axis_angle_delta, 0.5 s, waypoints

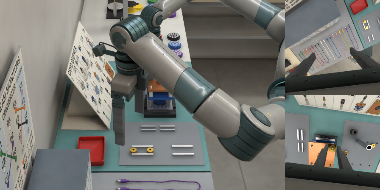R 620 -103 925, 0 -1 -100, 32 -95 1, 32. L 452 560 1212, 0 0 -100, 0 -100 0, 128. Base. Camera 105 1450 1979, 27 -77 -58, -94 -34 1

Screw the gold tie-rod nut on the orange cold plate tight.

right position: -0.1 0.0 0.1; rotation: 0.00 0.01 1.00 72.6
left position: 0.0 0.0 0.0
base: 0.0 0.0 0.0
